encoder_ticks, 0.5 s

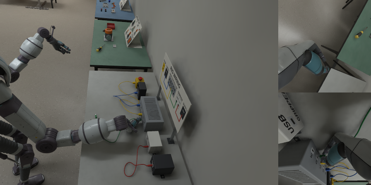R joints 39 18 22 85 43 -76 148, 810 -503 842, 96 26 -14, -18 13 -98, 0, tips 23 44 153, 24 70 155, 9 56 78. L joints 31 23 23 115 41 -100 119, 668 432 967, 67 -64 -37, 0 -50 86, 10, tips 22 -36 153, 23 -80 155, 9 -54 93. Torso joints 493. Base. Camera 168 -1133 1885, 52 55 -65, 79 -60 14
2492,2257,2302,3017,2534,1178,3731,0,23,44,153,24,70,155,9,56,78,2399,2310,2311,3353,2519,910,3400,10,22,-36,153,23,-80,155,9,-54,93,493,0,0,2048

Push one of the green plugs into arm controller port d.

2498,2261,2296,3009,2526,1185,3720,0,25,51,151,26,63,153,9,56,78,2399,2310,2311,3353,2519,910,3400,11,21,-36,153,23,-80,155,9,-54,92,493,0,0,2048
